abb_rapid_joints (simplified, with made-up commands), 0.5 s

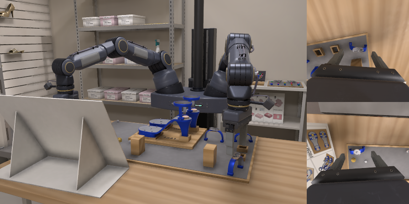R joints 9 70 -11 28 -9 78 71, 675 -351 884, 0 0 -100, -99 -12 0, 82. L joints 5 71 -16 31 -5 76 66, 680 312 874, 0 0 -100, 96 -26 0, 87. Torso joints 530. Base. Camera 1524 409 1199, -89 -40 -22, -40 91 -2
T_ROB_R: MoveAbsJ [9.4,69.5,-11.3,28.4,-9.2,77.9,71.4], v10, fine, tool0;
T_ROB_R: g_MoveTo 82.2;
T_ROB_L: MoveAbsJ [4.9,70.8,-16.2,30.7,-4.7,75.5,65.8], v10, fine, tool0;
T_ROB_L: g_MoveTo 87.3;
Set_torso [530.1];
Set_base [0.0,0.0,0.0];

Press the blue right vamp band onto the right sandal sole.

T_ROB_L: MoveAbsJ [6.5,75.5,-16.4,29.9,-4.2,71.3,68.1], v150, fine, tool0;
Set_base [0.1,-0.2,0.0];
